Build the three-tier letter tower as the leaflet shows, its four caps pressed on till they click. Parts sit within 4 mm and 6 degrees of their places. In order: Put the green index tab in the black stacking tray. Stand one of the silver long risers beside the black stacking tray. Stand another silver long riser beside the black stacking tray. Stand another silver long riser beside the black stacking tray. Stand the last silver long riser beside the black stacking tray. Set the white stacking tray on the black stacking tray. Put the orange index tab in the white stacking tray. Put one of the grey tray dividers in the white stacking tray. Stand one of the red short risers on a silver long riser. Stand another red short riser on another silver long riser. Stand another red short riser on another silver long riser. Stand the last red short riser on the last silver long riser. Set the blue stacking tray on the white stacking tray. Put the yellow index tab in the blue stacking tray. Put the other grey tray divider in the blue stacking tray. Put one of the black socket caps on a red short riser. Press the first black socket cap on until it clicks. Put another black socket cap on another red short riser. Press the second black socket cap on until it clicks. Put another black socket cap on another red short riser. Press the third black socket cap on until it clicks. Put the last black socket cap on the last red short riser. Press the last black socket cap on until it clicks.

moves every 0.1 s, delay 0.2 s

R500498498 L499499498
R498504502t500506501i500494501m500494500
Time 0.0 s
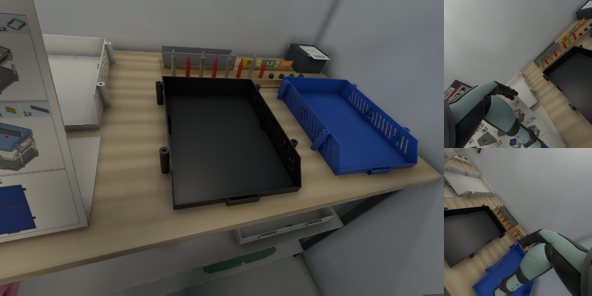C546 R573499313500600500458500591080t513490603i518589604m503590605e620505253 L473502289500600500542500409080t513510603i518411604m503410605e423485231 E474526

R496512507t500511501i500489501m500488500
R493521515500502500500t500511501i500488501m500488500 L500498499
R491528522500505500500t500512500i500489500m500488500
R488531528500506500500t500511500i500489500m500488500
R486530531501506500500t500512500i500490500m500488500e498513528
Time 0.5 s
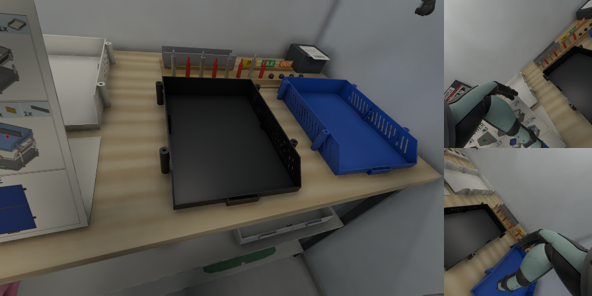C546 R571508320500600499462500592061t513502605i518575606m503576605e622509258 L473502289500600500542500409080t513510603i518411604m503410605e424485231 E474526

R485528533501506500500t500512500i500489500m500488500e496515534
R485526535501506500500t500511500i500493500m500495500e493523544
R486525536501506500500t500503500i500494500m500495500e486545564
R486524538501506500500t500503500i500496500m500496500
R485521539501506500500t500503499i500496499m500498499
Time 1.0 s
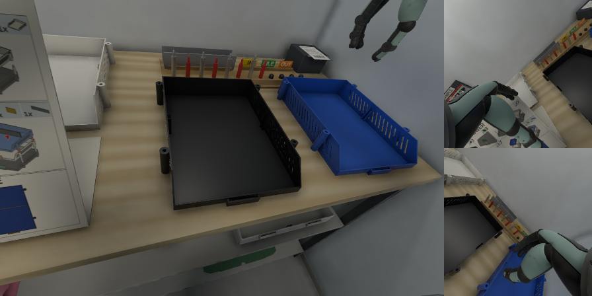C546 R563524339500600500472500596031t513518605i518561606m503562605e619521280 L473502289500600500542500409080t513510603i518411604m503410605e424485231 E474526

R484518538501506499500t501515496i500490497m500495498
R487513531501506499500t500503500i500498500m500499500
R491509523501504500500t501507498i500495499m500497499
R495505514501502500500t500494501i500505501m500501501
hold
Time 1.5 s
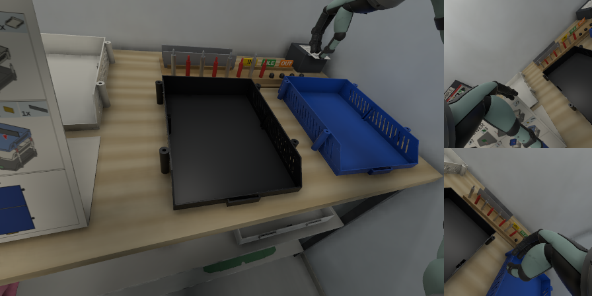C546 R556533358500600499482501598017t513525603i518554605m503557604e607534298 L473502289500600500542500409080t513510603i518411604m503410605e424485230 E474526

Rt499494502
hold
hold
hold
hold
R500496498
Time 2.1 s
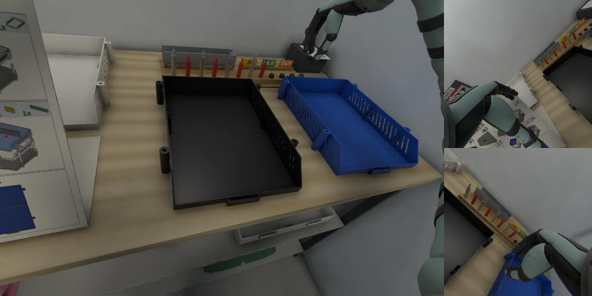C546 R556534359500600500482500598025t512520605i518558605m503558605e606535299 L473502289500600500542500409080t513510603i518411604m503410605e424485230 E474526

hold
R499497498
hold
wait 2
B502494502
B505483504
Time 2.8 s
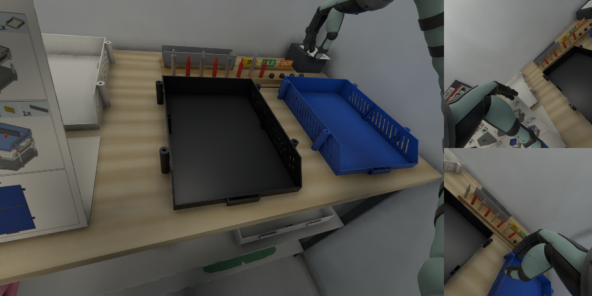C546 R556534359500600500482500598025t512520605i518558605m503558605e606534299 L473502289500600500542500409080t513510603i518411604m503410605e424485230 E474526

B509472508
B513461511
B517451513
B519445514
B520442515
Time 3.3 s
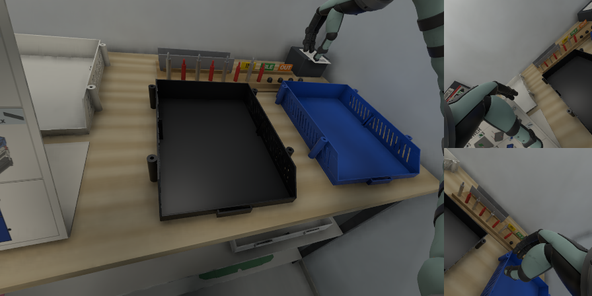C546 R556533360500600500482500598025t512520605i518558605m503558605e608535303 L473502289500600500542500409080t513510603i518411604m503410605e427485233 E474526

B520441516
B519444515
B517449514
B515456512
B512466509
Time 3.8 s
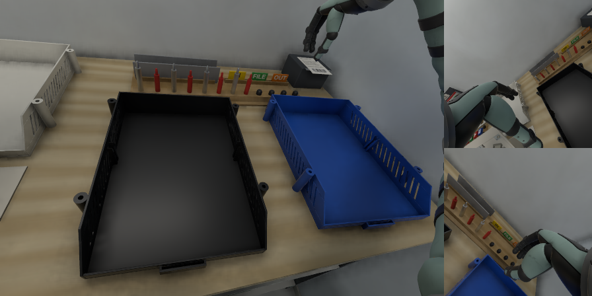C546 R556534359500600500482500598025t512520605i518558605m503558605e607534301 L473502289500600500542500409080t513510603i518411604m503410605e425485231 E474526

B507478506
B503490502
hold
hold
hold
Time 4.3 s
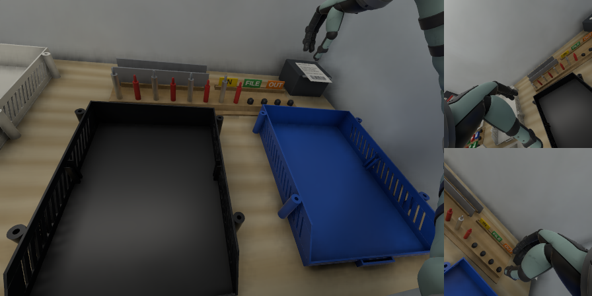C546 R555534359500600500482500598025t512520605i518558605m503558605e605534298 L473502288500600500542500409080t513510603i518411604m503410605e422484229 E474526

hold
hold
hold
hold
hold
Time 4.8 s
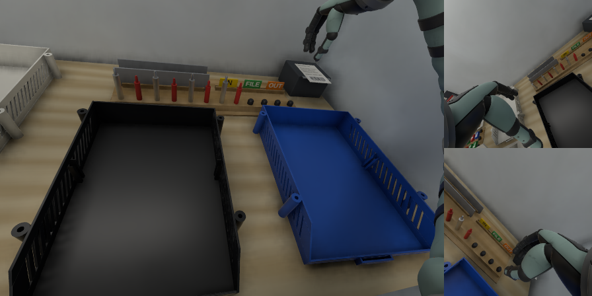C546 R556534359500600500482500598025t512520605i518558605m503558605e606534299 L473502289500600500542500409080t513510603i518411604m503410605e424485230 E474526

hold
R496506507
R490514517
R485523527
R482528534
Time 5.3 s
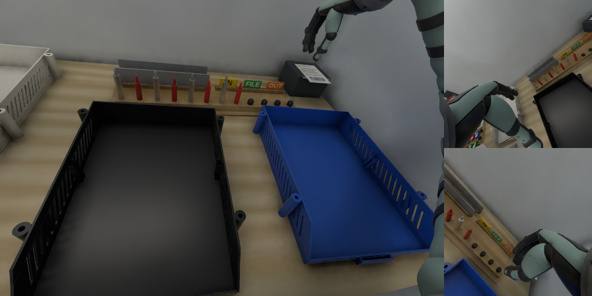C546 R554536362500600500482500598025t512520605i518558605m503558605e603537302 L473502289500600500542500409080t513510603i518411604m503410605e424485231 E474526

R480531536
R480532536
R480533535
R480533532
R483527525
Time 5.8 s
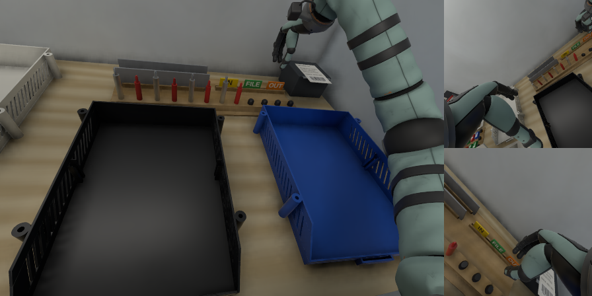C546 R545553381500600499482501598025t512520605i518558605m503558605e588548311 L473502289500600500542500409080t513510603i518411604m503410605e424485230 E474526

R488519517
R494509507
hold
R499498499
hold
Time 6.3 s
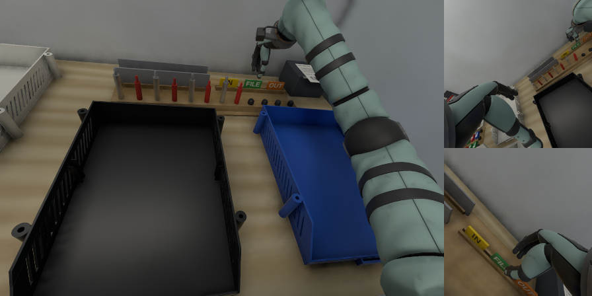C546 R538564391500600500482500598025t512520605i518558605m503558605e581552313 L474502289500600500542500409080t513510603i518411604m503410605e424484230 E474526

hold
R500498498
hold
hold
hold
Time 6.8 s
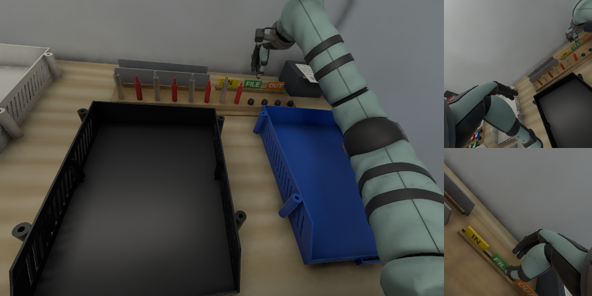C546 R538564392500600500482500598025t512520605i518558605m503558605e581552313 L474502289500600500542500409080t513510603i518411604m503410605e424485230 E474526

R499506498
R499514498
R499516498
R499514498500499501500
R500511498
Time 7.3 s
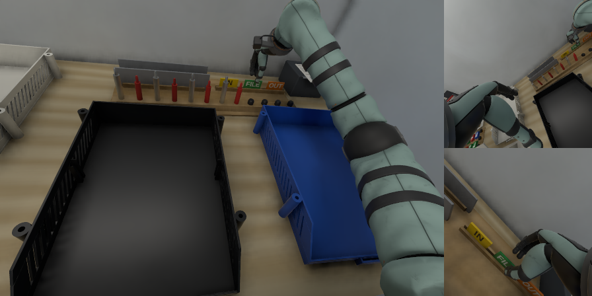C546 R538570391500600500482500598025t512520605i518558605m503558605e582555312 L474502289500600500542500409080t513510603i518411604m503410605e424485230 E474526

R500506498
hold
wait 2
Rt500508501i501495501m500495501
hold
Rt501510500m500495501
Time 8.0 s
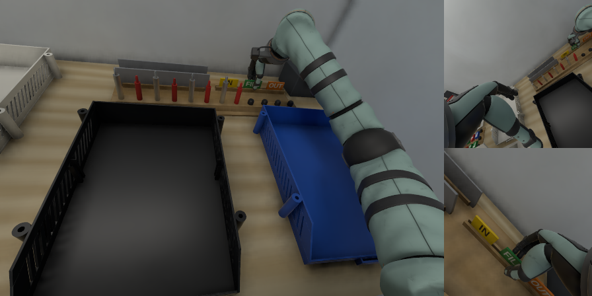C546 R538573391499600500482500598025t512520605i518558605m503558605e583557312 L473502289500600500542500409080t513510603i518411604m503410605e424485230 E474526

Rt501508499i500495500m500494500
Ri499495500m500494499
Ri499495500m500494499
Ri499494499m500496499
Ri500496499
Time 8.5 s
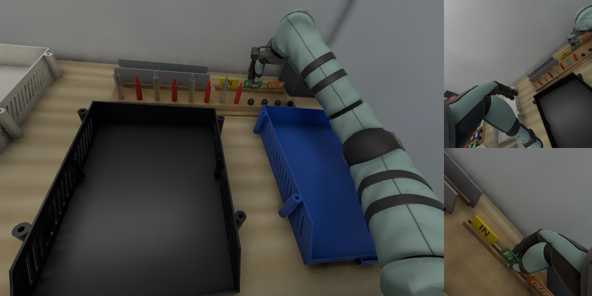C546 R538573391499600500482500598005t513532605i518550606m503549606e583557312 L474502289500600500542500409080t513510603i518411604m503410605e424485230 E474526

Rt500501499m500497499
Rt500502499i500498500m500496499
Rt499502498i500497499m500495498
Rt499504498i500496498
R500497498t499505498
R500492498t499507498i499497498
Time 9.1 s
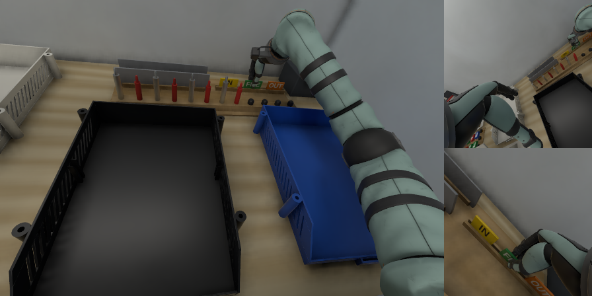C546 R538573391499600500482500598001t513532604i518546606m503545605e583557312 L474502289500600500542500409080t513510603i518411604m503410605e424485230 E474526

R500486498
R499483498
R499481498
R498478494
R497475487
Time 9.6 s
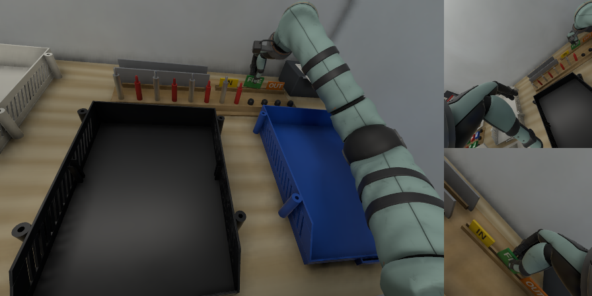C546 R538568391499600500482500598000t512532604i517546605m503545605e581554313 L473502289500600500542500409080t513510603i518411604m503410605e424485230 E474526

R494468478
R491463470
R489463463
R488468458
R487476455
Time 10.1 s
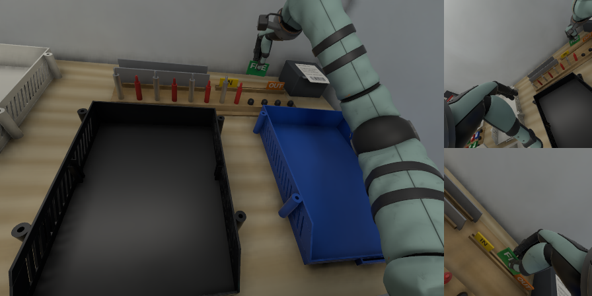C546 R535553381499600501482499598000t512533604i517546605m503545605e584547312 L474502289500600500542500409080t513510603i518411604m503410605e424485230 E474526

R486485452
R485494451
R486503452498500500500
R489508462
R492508474
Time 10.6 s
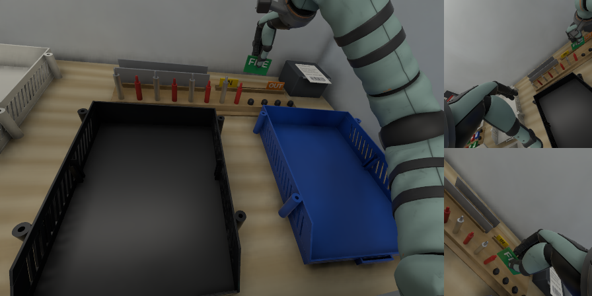C546 R528545356500600501482499598000t512533604i517546605m503545605e592540309 L474502289500600500542500409080t513510603i518411604m503410605e424485230 E474526

R495505486e499503501
Re497504502
hold
R500497498
hold
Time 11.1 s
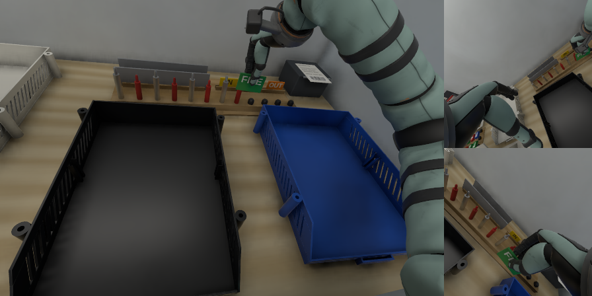C546 R525548347499600500482500598000t512533604i517546605m503545605e594539308 L474502289500600500542500409080t513510603i518411604m503410605e424484230 E474526

R500493497e500492498 L500494497e501493496
R500485497501500500500e503479494 L501486496501500500500e504482488
R501477496e504469491 L501478494e505474485
R501474496e502467491 L501475494e506472487
R500471497e500467492 L500472496e507471489
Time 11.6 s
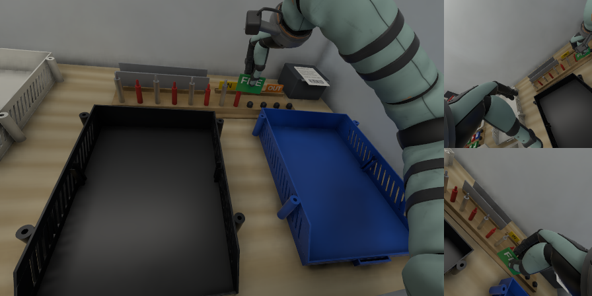C545 R524548349500600500482500598000t512533604i517546605m503545605e595535307 L473502290500600500542500409080t513510603i518411604m503410605e425481227 E474526

R499474499e499471493 L499474499e506474492
R499477500e499474494 L499478500501500500500e505476494
R499479499e499477494 L499480500e504478495
R499479499e499478494 L499479499e504478495
R499480498e499478494 L499480498500500500500e503479496
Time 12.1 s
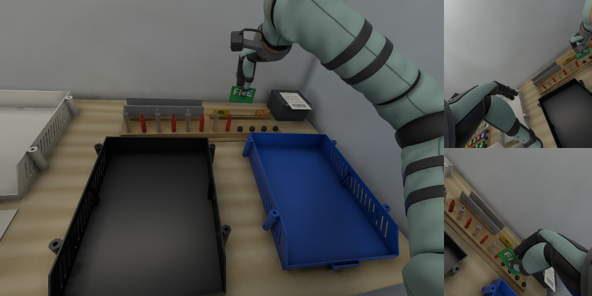C541 R518552359499600500480500598000t512533604i517546605m503545605e589536314 L468506299500600501543501410080t513510603i518411604m503410605e424485230 E474526

R499480498e498479495 L499481498e503479497
R499478499e498477495 L499479499e504478496
R500479500e498477495 L499480500e504479497
R499480499e498479495 L499480500e504480498
R499480499e497479495 L498480499500500500500e504480498
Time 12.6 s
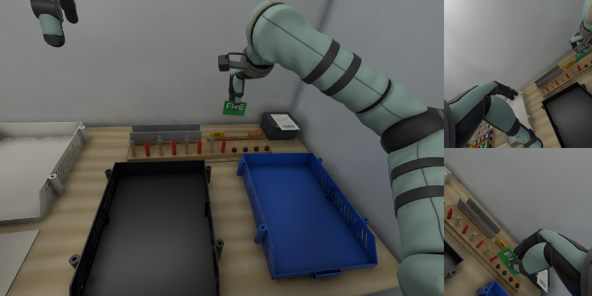C537 R514557367499600500479500598000t512533604i517546605m503545605e584539319 L463511307500600501544501410080t513510603i518411604m503410605e423488234 E474526

R499480499e497478495 L498480500e504480498
R499482499e497479495 L499482500e504481499
R499486500500500500500e497482496 L499486500500500499500e502483500
R499492500e497488498 L499492500499500499500e500489501
R499498500 L498498500
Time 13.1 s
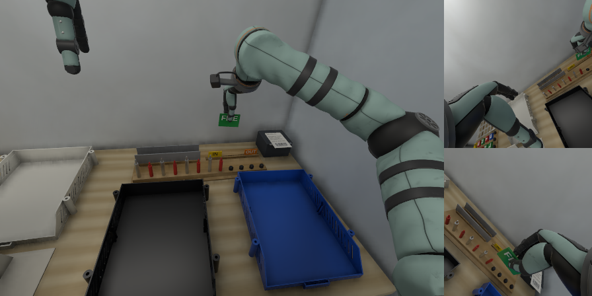C534 R510561374499600500479500598000t512533604i517546605m503545605e580540323 L460515314500600501544501410080t513510603i518411604m503410605e422489239 E474526

L498500500
R499498499500500500500
hold
hold
B499502498
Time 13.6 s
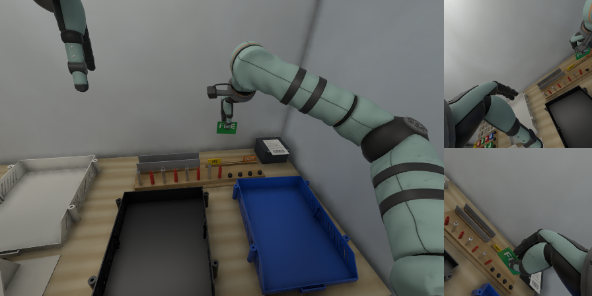C534 R508565376500600499479501598000t512533604i517546605m503545605e579542324 L458518317500600499544499410080t513510603i518411604m503410605e421492240 E474526

B493508492
B484519481
B476530471
B469538463
B465543458
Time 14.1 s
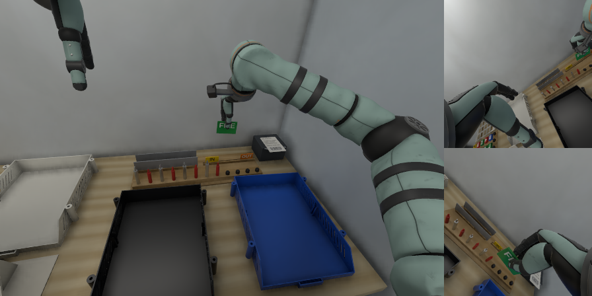C534 R508565375499600499479501598000t512533604i517546605m503545605e579541318 L458518316500600499544499410080t513510603i518411604m503410605e418491235 E474526

B464546456
B465544458
B469539462
B475531470
B483522479
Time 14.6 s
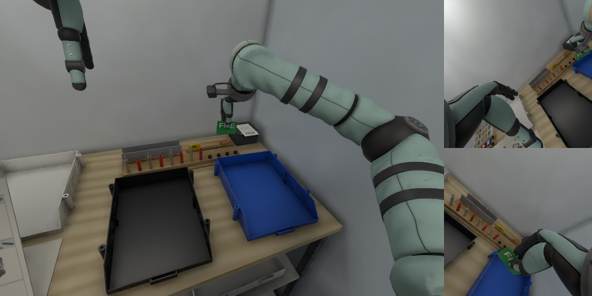C533 R508564377500600500479500598000t512533604i517546605m503545605e580542323 L458518317500600500544500410080t513510603i518411604m503410605e420492241 E474526

B492510490
hold
hold
hold
hold
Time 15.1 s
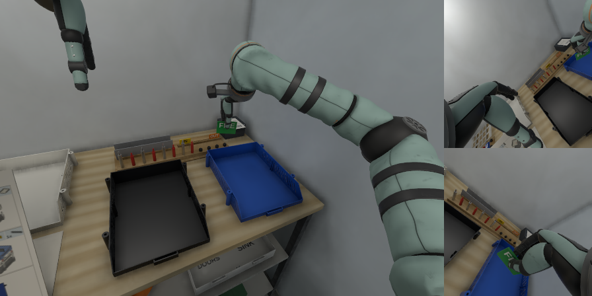C534 R508564377500600500479500598000t512533604i517546605m503545605e579542325 L458518317500600500544499410080t513510603i518411604m503410605e421492242 E474526

hold
hold
hold
hold
hold
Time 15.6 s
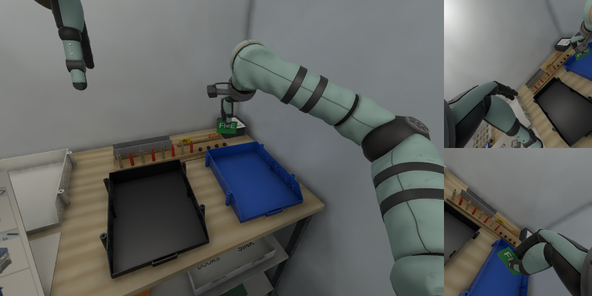C534 R508564376500600500479500598000t512533604i517546605m503545605e580542325 L458518316500600500544500410080t513510603i518411604m503410605e421492241 E474526

R495504490500499500500
R489510479500498499500
R483517470500497498500
R478523465500496498500
R477527463500495498500
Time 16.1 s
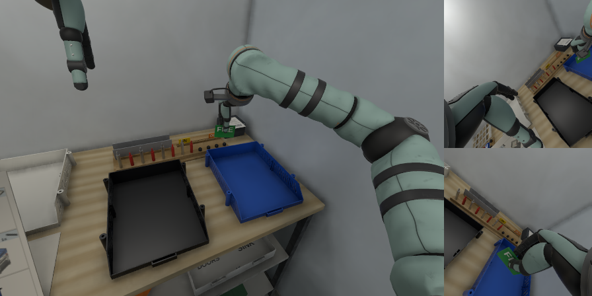C534 R504569369501600500476500597000t512533604i517546605m503545605e579543325 L458518316500600500544500410080t513510603i518411604m503410605e421492240 E474526

R477529463499495497500
R478530464499495498500
R478530464500495498500
R478530464500495498500
R478531464499495498500
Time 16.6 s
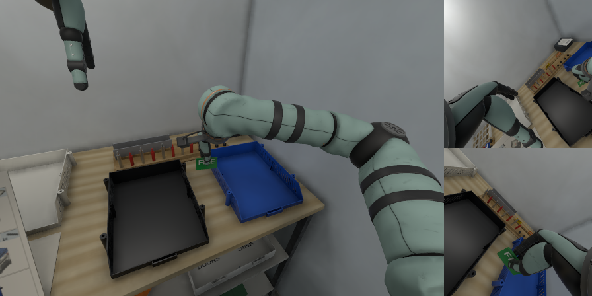C534 R494584351505600500468501595000t512533604i517546605m503545605e573548327 L458518317500600500544500410080t513510603i518411604m503410605e421492240 E474526

R479532465499495497500
R479533465500496498500
R480533466500496498500
R480533466500495498500
R481534467500495498500
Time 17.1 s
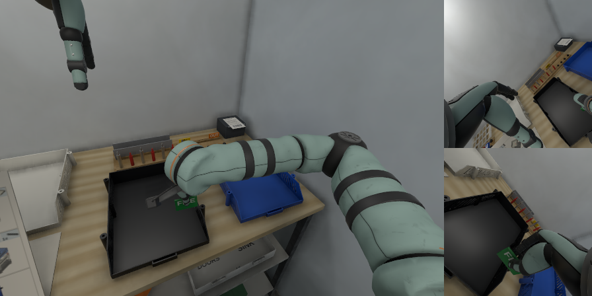C534 R482603333509600501461503592000t512533604i517546605m503545605e559557330 L458518317500600500544500410080t513510603i518411604m503410605e421492240 E474526

R482533469500495498500
R486527475
R490518482500498499500e484520495
R495509490e493512497
R499502497500499500500
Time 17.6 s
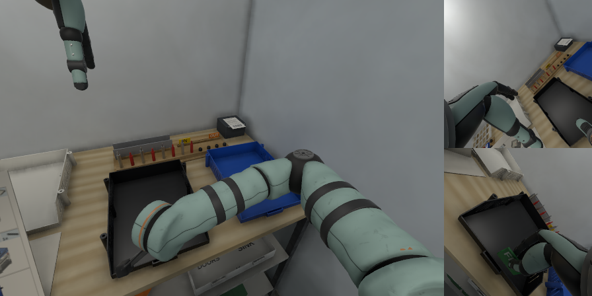C534 R473620318513599502454504589000t512533604i517546605m503545605e545568328 L458518317500600500544500410080t513510603i518411604m503410605e421492241 E474526

hold
R501498499
hold
hold
hold
